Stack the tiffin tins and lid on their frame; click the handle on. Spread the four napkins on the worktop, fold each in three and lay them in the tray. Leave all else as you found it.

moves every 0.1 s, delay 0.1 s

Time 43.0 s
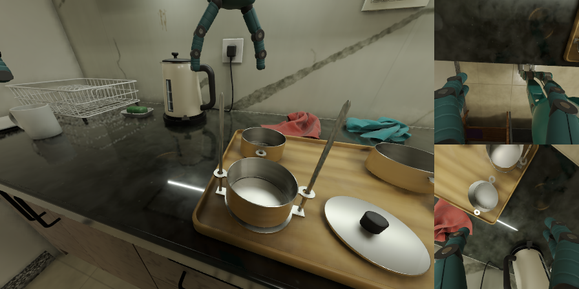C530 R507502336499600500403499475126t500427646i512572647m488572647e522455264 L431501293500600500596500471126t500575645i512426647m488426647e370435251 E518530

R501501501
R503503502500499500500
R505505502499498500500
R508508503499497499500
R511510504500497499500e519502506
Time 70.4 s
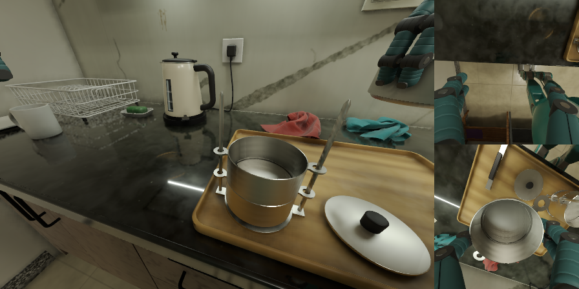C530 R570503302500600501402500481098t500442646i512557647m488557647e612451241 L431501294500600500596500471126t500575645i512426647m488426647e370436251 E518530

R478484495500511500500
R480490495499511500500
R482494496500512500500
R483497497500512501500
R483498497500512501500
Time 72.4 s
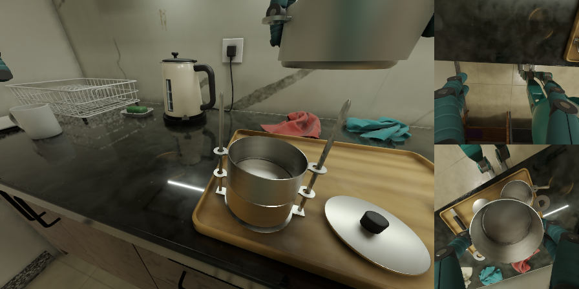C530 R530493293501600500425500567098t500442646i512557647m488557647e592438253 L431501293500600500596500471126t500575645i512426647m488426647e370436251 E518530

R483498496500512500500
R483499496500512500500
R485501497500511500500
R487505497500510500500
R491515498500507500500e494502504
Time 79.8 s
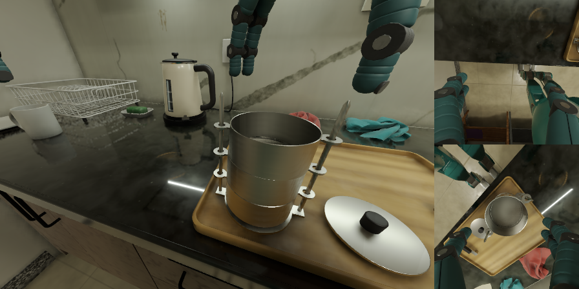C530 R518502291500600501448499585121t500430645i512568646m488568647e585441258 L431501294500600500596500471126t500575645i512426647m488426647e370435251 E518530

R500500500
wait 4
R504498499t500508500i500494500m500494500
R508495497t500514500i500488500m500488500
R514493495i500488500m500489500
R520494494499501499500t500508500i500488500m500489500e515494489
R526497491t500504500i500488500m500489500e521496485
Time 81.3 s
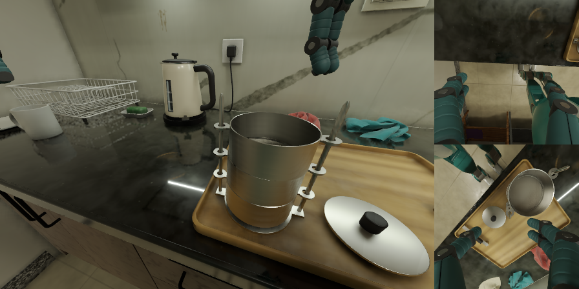C530 R538500285500600500448500586076t500449645i512541647m488543647e602440246 L431502294500600500596500471126t500575645i512426647m488426647e370435251 E518530

R529508490t500509500i500495500m500495500
R525512491t500509500i500497500m500495500
R516520494t500501500m500499500
R508528498t500506500i500493499m500492499
R504533500t500503500i500499500m500499500e504513501
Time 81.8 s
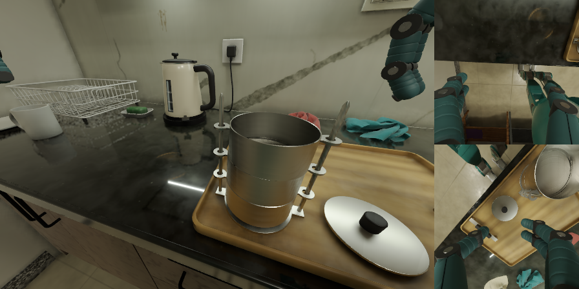C530 R552506280501600500448500586054t500461645i512532647m488532647e613444236 L431501294500600500596500471126t500575645i512426647m488426647e370435251 E518530

R502535500t500505500
R501535499i500499500m500500499
R501534499t500512498i500492498m500492498
R501530500t500503500i500501500m500501500
R501525500
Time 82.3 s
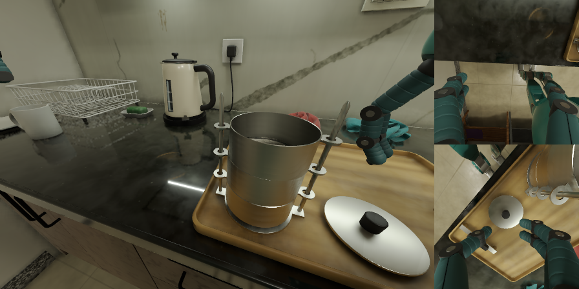C530 R554525279501600500448500586043t500468645i512528646m488528646e614453238 L431501294500600500596500471126t500575645i512426647m488426647e370435251 E518530

R501518500
R501512500
R500506500t500499500
hold
hold
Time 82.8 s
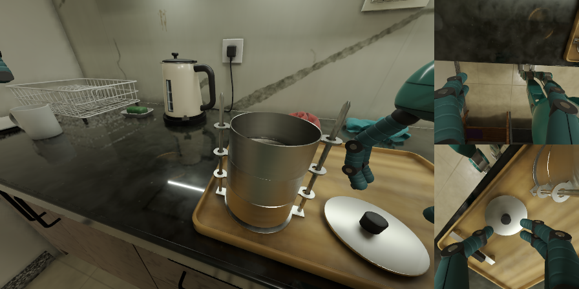C530 R554534279501600500449500586045t500469645i512530646m488531647e614459239 L431501294500600500596500471126t500575645i512426647m488426647e370435251 E518530

R500504500
R500509500
R501514500500499501500
R501517501
R501519501e499507503
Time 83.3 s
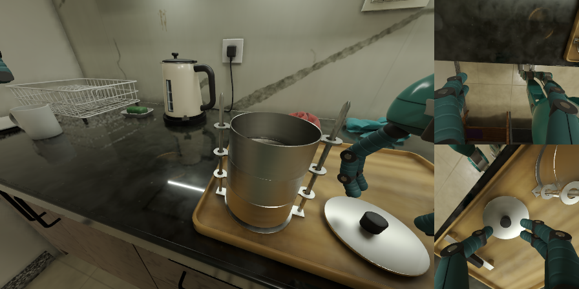C530 R554539279500600500448500585046t500468645i512531646m488531647e614461239 L431502294500600500596500471126t500575645i512426647m488426647e370435251 E518530

R500518500
R500514500
R500510500
R500506500
hold
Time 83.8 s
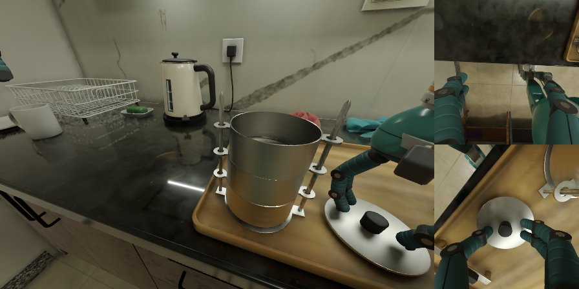C530 R554547279500600500448500585046t500468645i512531646m488531647e614465241 L431501294500600500596500471126t500575645i512426647m488426647e370436251 E518530

hold
Rt500504500i500496500m500496500
Rt500505500i500495500m500495500
Rm500495500
Rt500505500i500495500m500495500
Rt500505500i500496500m500495500
Rt500505500i500495500m500495500
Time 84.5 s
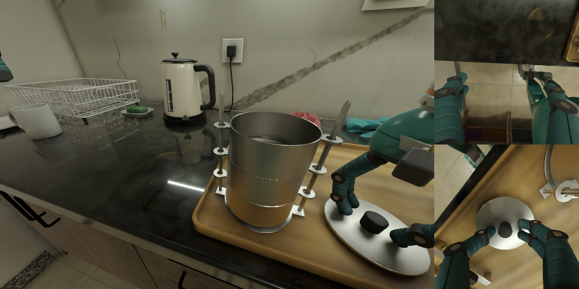C530 R554547279500600500448500585035t500473645i512526646m488526647e614465241 L431501294500600500596500471126t500575645i512426647m488426647e370436251 E518530

Rt500505500i500496500m500495500
Rt500505500i500496500m500495500
Rt500505500i500496500m500495500
Rt500499500i500496500m500495500
Rt500498500i500496500m500495500
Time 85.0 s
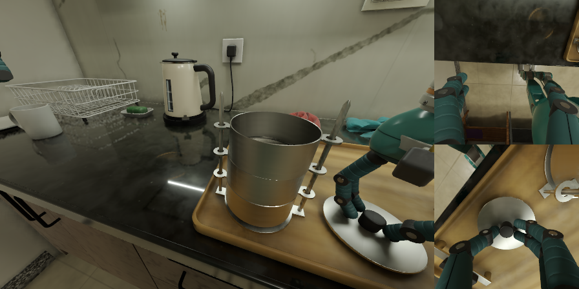C530 R554547279500600500448500585021t500480645i512520646m488518647e614465241 L431501294500600500596500471126t500575645i512426647m488426647e370436251 E518530

Ri500496500m500495500
Ri500496500m500495500
Ri500495500m500495500
Ri500495500m500495500
Ri500495500m500500499
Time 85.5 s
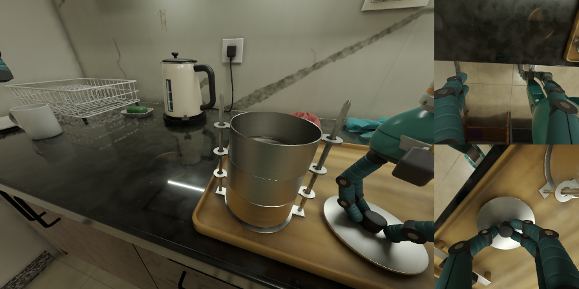C530 R554547280500600500448500585018t500478646i512514647m488512647e614465241 L431501294500600500596500471126t500575645i512426647m488426647e370436251 E518530

Rt500506498i500497498m500497498
Rt500515495i500492496m500491496
Rt500522491i500487494m500485494
Rt500516493i500489495m500488495
Rt500516494i500488495
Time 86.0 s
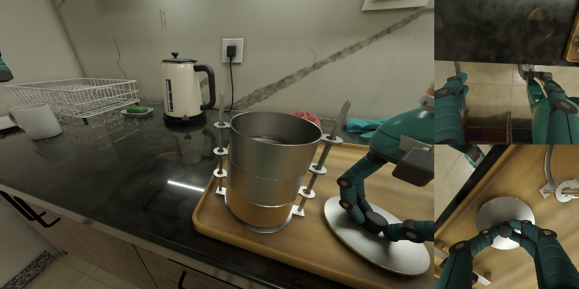C530 R554547279500600500448500585013t500481645i512512646m488510646e614465241 L431501294500600500596500471126t500575645i512426647m488426647e370436251 E518530

Rm500488495
Rt500516494i500487495
Rm500487495
Rt500517493i500486494
hold
Rt500518492m500487494
R500499500t500519492i500485494m500486494
R500495500
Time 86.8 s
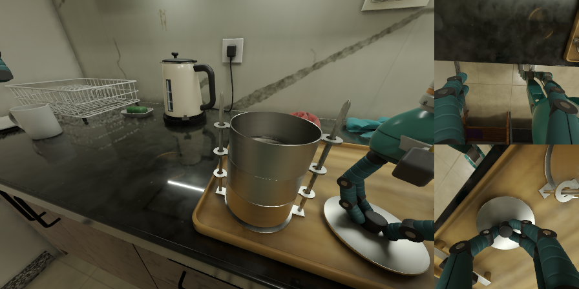C530 R554547279500600500448500585013t500481645i512512646m488509646e614465241 L431501294500600500596500471126t500575645i512426647m488426647e370436251 E518530

R501490500i500484493
R501484500t500520492
R500478499t500520491m500485493
R500472499t500521490i500483492m500484492
R501468500
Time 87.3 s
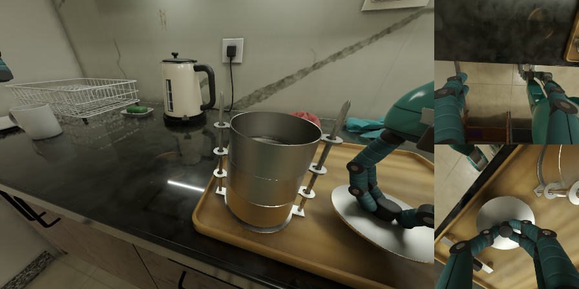C530 R554538279500600500448499585012t500481645i512512646m488509646e614461239 L431501294500600500596500471126t500575645i512426647m488426647e370436251 E518530

R500467500m500484493
R500467500
R501466500
R501466500e499480495
R500467500e497480496 Le500499499
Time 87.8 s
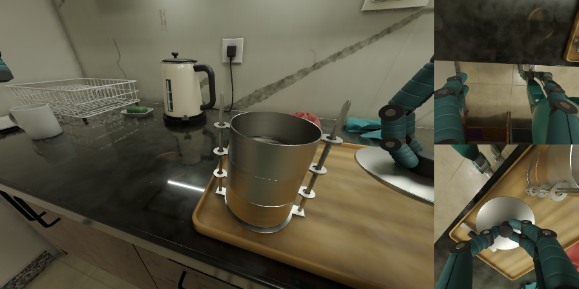C530 R555520279500600500448500585012t500482644i512512646m488509646e615452236 L431501294500600500596500471126t500575645i512426647m488426647e370436251 E518530

R498467500
R496467501
R493469503
R488472505
R483477506
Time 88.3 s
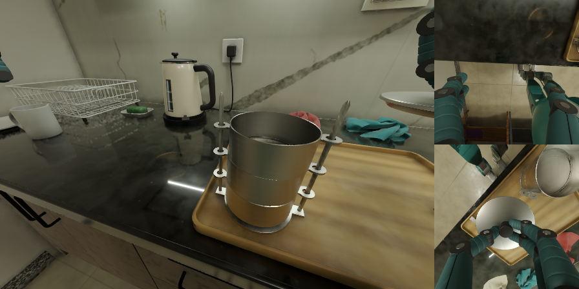C530 R553502280500600500448500585012t500482644i512512646m488509646e613443235 L431501294500600500596500471126t500575645i512426647m488426647e370435251 E518530

R478485507
R473493509
R470498511
R468499511e474495522
R468500511e473495520
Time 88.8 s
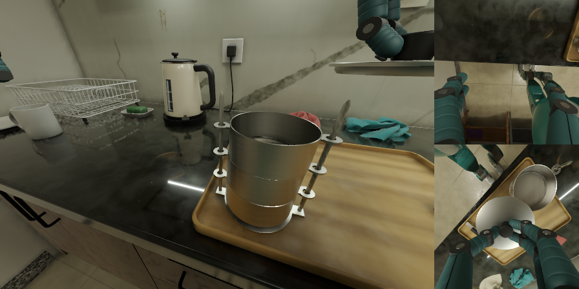C530 R539496285500600500448500585012t500482644i512512646m488509646e603439245 L431501294500600500596500471126t500575645i512426647m488426647e370435251 E518530

R468500511e473497519 Le500501500
R469500510
R470502510
R475507509
R482514506
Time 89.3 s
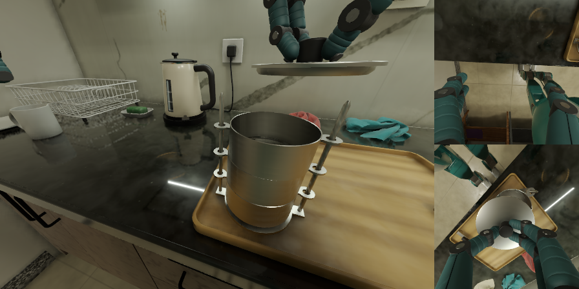C530 R521497291500600500448500585012t500482644i512512646m488509646e589438255 L431501294500600500596500471126t500575645i512426647m488426647e370435251 E518530

R491519503t500520491i500482491
R498520501
R500517500
R500512500
R500506500
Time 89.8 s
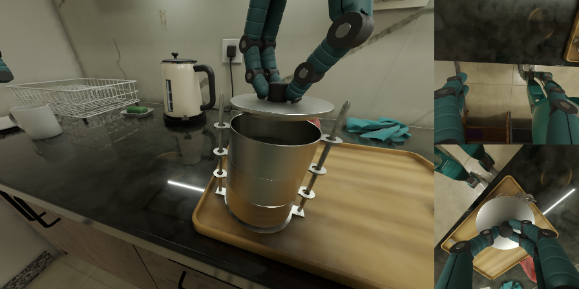C530 R518507292500600500448500585012t500482644i512512646m488509646e585443259 L431501294500600500596500471126t500575645i512426647m488426647e370435251 E518530

hold
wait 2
R501500500
R501501500
R500503500
R500504500
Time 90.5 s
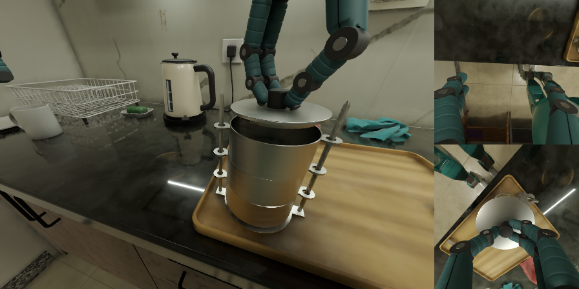C530 R518508292500600500448500585012t500482644i512512646m488509646e585444259 L431501294500600500596500471126t500575645i512426647m488426647e370436251 E518530

R500504500
R500505500
R500505500
R501505500
R500505500
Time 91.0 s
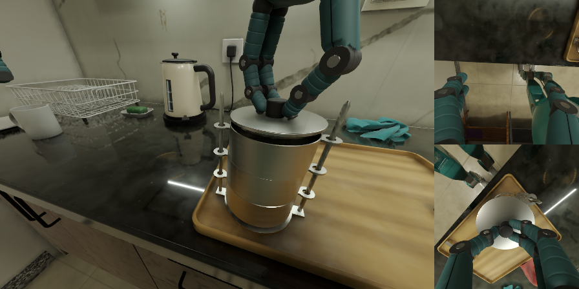C530 R518511292500600500448500585012t500482644i512512646m488509646e585446260 L431501294500600500596500471126t500575645i512426647m488426647e370435251 E518530

R500505500
R500505500
R500505500e499499501
R500505500 Le500500500
R500506500
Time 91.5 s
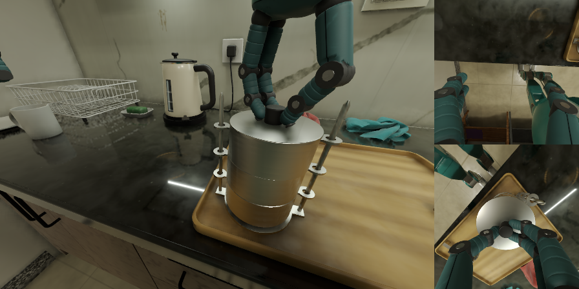C530 R518513292500600500448499585012t500482644i512512646m488509646e585446260 L431501293500600500596500471126t500575645i512426647m488426647e370436251 E518530

R501507500
hold
R500499500
hold
hold
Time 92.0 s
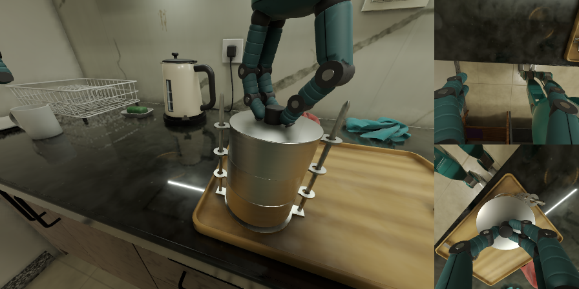C530 R518513292500600500448500585012t500481644i512512646m488509646e585446260 L431502294500600500596500471126t500575645i512426647m488426647e370435251 E518530

hold
hold
hold
R501499500t500513495i500489495m500491496
Rt500502499i500498499m500498499
Rt500499500i500501500m500501500
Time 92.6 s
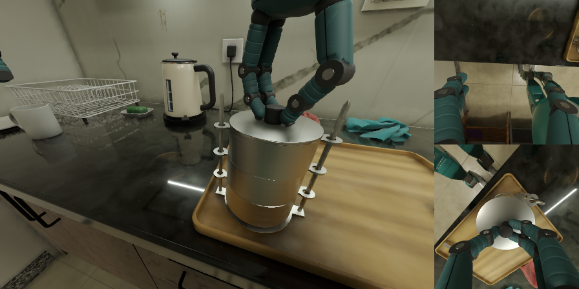C530 R518513292500600500448500585012t500481644i512512646m488509646e585446260 L431501294500600500596500471126t500575645i512426647m488426647e370435251 E518530

Rt500498500i500502500m500502500
Rt500497500i500503500m500503500
Rt500494500i500508500m500509500
Rt500487500i500515500m500520500
Rt500491500i500512500m500516500
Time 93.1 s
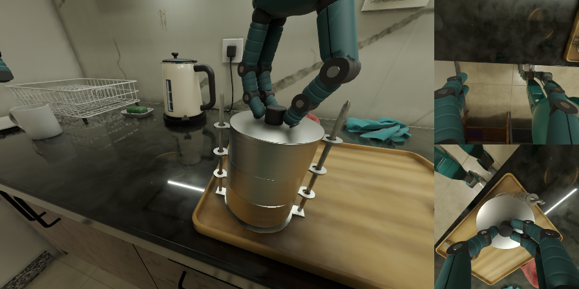C530 R518513292500600500448500585021t500477645i512517646m488513646e585446260 L431501294500600500596500471126t500575645i512426647m488426647e370435251 E518530

Rt500497500
hold
hold
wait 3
R500496500
R500486500
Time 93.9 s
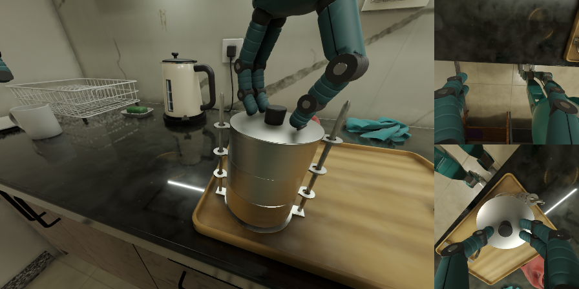C530 R518513292500600500448500585042t500470645i512528646m488529646e585446260 L431501294500600500596500471126t500575645i512426647m488426647e370435251 E518530

R500477500
R500473499
R500477500
R500489500
hold
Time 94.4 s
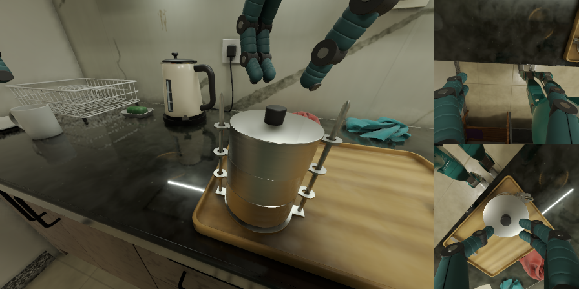C530 R518502292500600500448500585042t500470645i512528646m488529646e585441258 L431501293500600500596500471126t500575645i512426647m488426647e370435251 E518530

R500500500
hold
R501499499
R506497498500498500500
R512495496500496499500
R519495494500495499500
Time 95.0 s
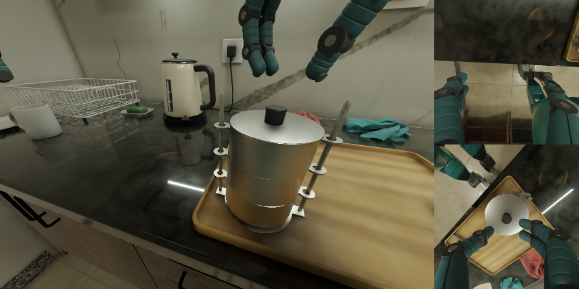C530 R519500292500600500447500585042t500470645i512528646m488529646e586440258 L431501294500600500596500471126t500575645i512426647m488426647e370435251 E518530

R525495492500493500500
R532498489499491500500e527499481
R536501488499489500500 Le500499499
R538503488500488500500
R538505488500488500500
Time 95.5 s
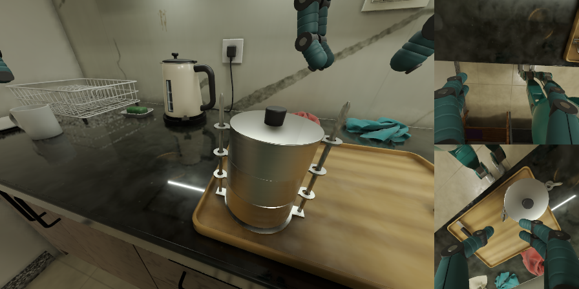C530 R534499287500600500434500575042t500470645i512528646m488529646e599440249 L431501293500600500596500471126t500575645i512426647m488426647e370435251 E518530

R537503488500488500500
R537504487499488499500
R537505487499489499500
R536508488499489500500e522504471
R534514489500490500500e519505472
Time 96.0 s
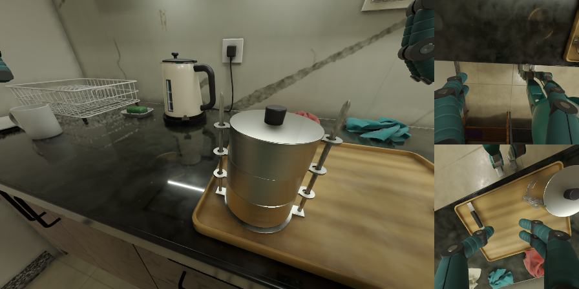C530 R555501280500600500419500559042t500470645i512528646m488529646e614444235 L431501294500600500596500471126t500575645i512426647m488426647e370435251 E518530

R533518489500490499500
R532521490500490500500
R531523490500491500500
R531523490500491500500
R529524491499491500500
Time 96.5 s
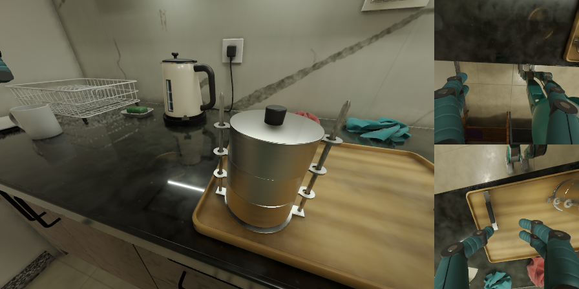C530 R573511274500600500409500542042t500470645i512528646m488529646e624449219 L431501294500600500596500471126t500575645i512426647m488426647e370435251 E518530

R525526492499492499500
R519528494500495499500
R510527497500497500500
R503523499
R501518500
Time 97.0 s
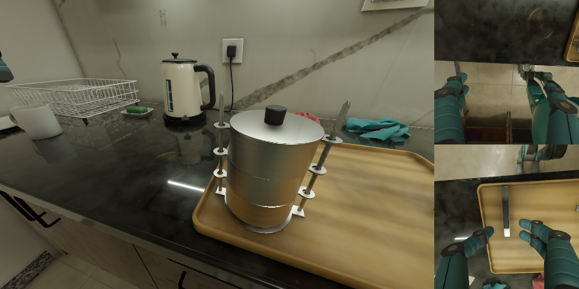C530 R585526270500600500405500530042t500470645i512528646m488529646e628454211 L431501294500600500596500471126t500575645i512426647m488426647e370435251 E518530

R500513500
hold
R500501500
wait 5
R500501500
hold
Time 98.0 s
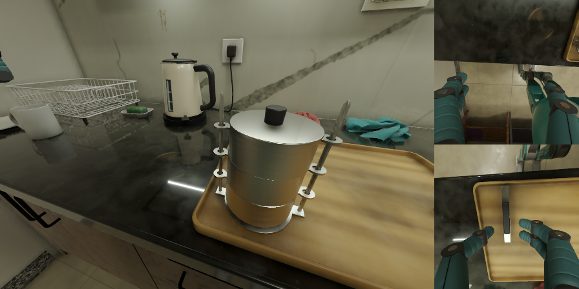C530 R585531270500600500405500530042t500470645i512528646m488529646e628457212 L431501294500600500596500471126t500575645i512426647m488426647e370435251 E518530

hold
hold
R500503501
R500506501e499499502
R500510500
R500512500501501500500
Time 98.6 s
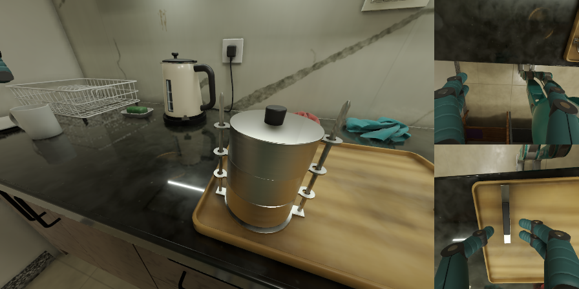C530 R585533270500600499405500530042t500470645i512528646m488529646e628457212 L431501294500600500596500471126t500575645i512426647m488426647e370434251 E518530

R500517500
R500519501
R500518501
R499514501
R500510500
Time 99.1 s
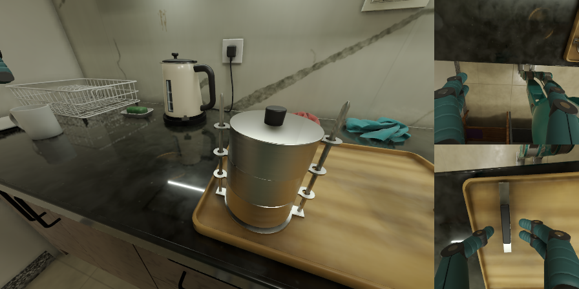C530 R585542271500600500405500531042t500470645i512528646m488529646e628461214 L431502294500600500596500471126t500575645i512426647m488426647e370434251 E518530

R500508500
hold
hold
hold
Rt500504500i500496500m500496500
hold
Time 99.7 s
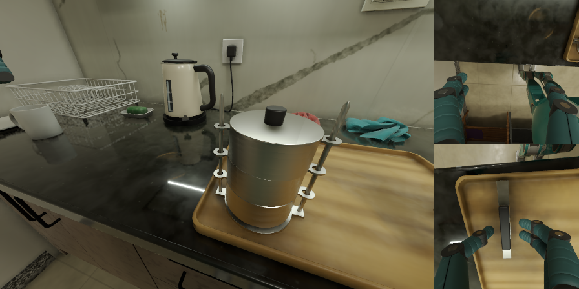C530 R585545271500600500405500531042t500470645i512528646m488529646e628463214 L431502294500600500596500471126t500575645i512426647m488426647e370434251 E518530

Rm500496500
Rt500504500i500496500m500496500
Rt500504501i500496501m500496501
Rm500496501
Rt500504500i500496500m500495500
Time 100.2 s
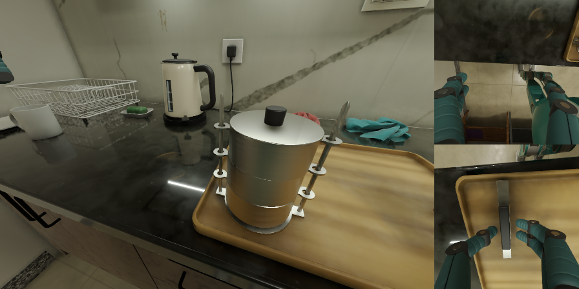C530 R585545271500600500405500531031t500476645i512523646m488523647e628463214 L431502294500600500596500471126t500575645i512426647m488426647e370434251 E518530

Rt500505500i500495500m500494500
Rt500505500i500495500m500494500
Rt500505500i500495500m500494500
Rt500505500i500495500m500494500
Rt500505500i500495500m500494500
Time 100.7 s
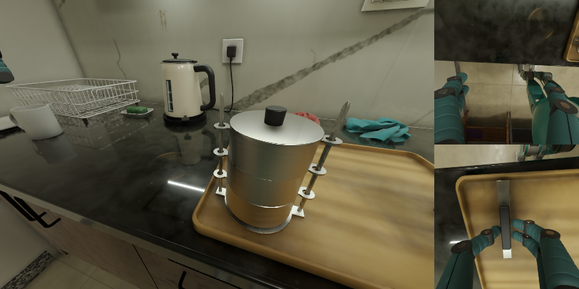C530 R585545271500600500405500531018t500482646i512517647m488516647e628463214 L431502294500600500596500471126t500575645i512426647m488426647e370434251 E518530

Rt500501500i500495500m500499500
Rt500502500i500499500m500498499
Rt500515494i500490496m500488495
Rt500528485i500481490m500478489
Rt500536477i500473485m500471484
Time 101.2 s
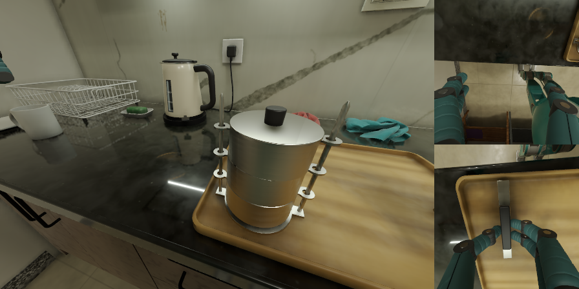C530 R585545271500600500405500531011t500485646i512513647m488513647e628463214 L431502294500600500596500471126t500575645i512426647m488426647e370434251 E518530

Rt500534478
R500500500
Rt500533479i500473486m500471485
hold
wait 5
R500495500
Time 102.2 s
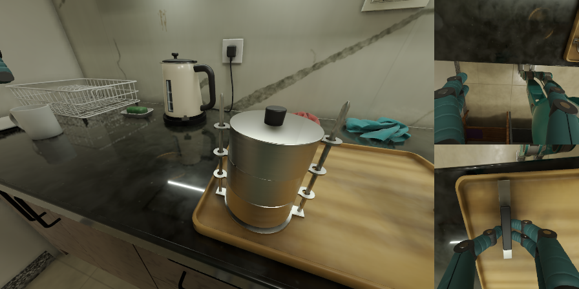C530 R585545271500600500405500531009t500486645i512513646m488513647e628463214 L431502294500600500596500471126t500575645i512426647m488426647e370434251 E518530

R500489500
R500482500
R500477500500501500500
R499471500
R497468500500502500500
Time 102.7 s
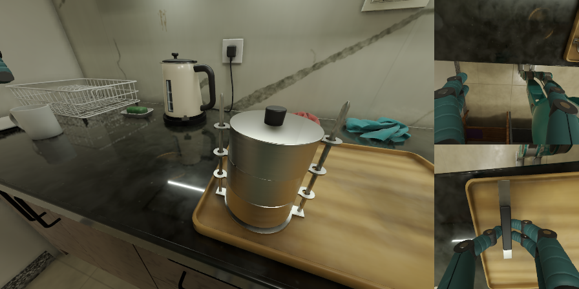C530 R585537271500600501405500532009t500486645i512513646m488513647e628460213 L431502294500600500596500471126t500575645i512426647m488426647e370434251 E518530

R493468502500504500500
R490470504500507500500e496486505
R486472506500510501500e495487510 Le497505502
R484474507499512501500e494489512
R483474507499512500500 Le499503501
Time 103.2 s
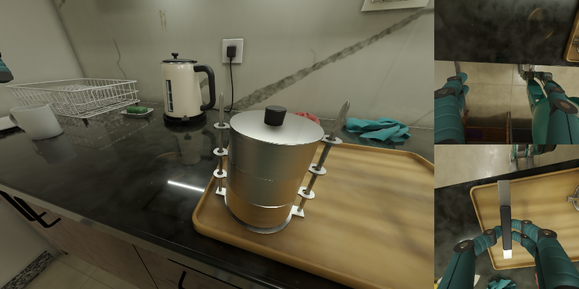C530 R580520273500600501410500544009t500486645i512513646m488512647e627452214 L431502293500600500596500471126t500575645i512426647m488426647e370435251 E518530

R483472507500512500500
R483475506500512500500
R483473507501512500500
R483474507500512500500
R483475506500513500500
